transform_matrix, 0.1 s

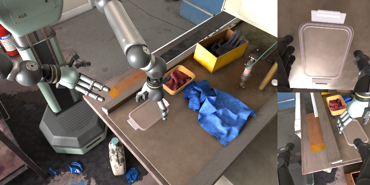R 560 14 193, 10 83 -55, 99 -15 -4, 120, tips 0 -70 145, 23 103 129, 0 68 146, -23 103 129. L 725 165 25, 0 0 -100, 100 0 0, 120, tips 0 71 145, 23 -66 146, 0 -66 146, -23 -68 147. Camera 1087 -222 789, -47 40 -78, 65 76 0
right matrix: 0.117 0.988 0.104 0.560 0.537 -0.151 0.830 0.014 0.836 -0.041 -0.548 0.193; gripper: 0.120; thumb: 0.000 -0.070 0.145; index: 0.023 0.103 0.129; middle: 0.000 0.068 0.146; ring: -0.023 0.103 0.129
left matrix: 0.002 1.000 0.003 0.725 1.000 -0.002 0.000 0.165 0.000 0.003 -1.000 0.025; gripper: 0.120; thumb: 0.000 0.071 0.145; index: 0.023 -0.066 0.146; middle: 0.000 -0.066 0.146; ring: -0.023 -0.068 0.147

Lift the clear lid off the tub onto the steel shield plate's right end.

right matrix: 0.117 0.988 0.104 0.560 0.537 -0.151 0.830 0.014 0.835 -0.041 -0.548 0.193; thumb: 0.000 -0.069 0.145; index: 0.023 0.102 0.130
left matrix: 0.001 1.000 0.003 0.722 1.000 -0.001 0.000 0.166 0.000 0.003 -1.000 0.053; gripper: 0.122; thumb: 0.000 0.072 0.145; index: 0.023 -0.069 0.146; middle: 0.000 -0.068 0.146; ring: -0.023 -0.069 0.147
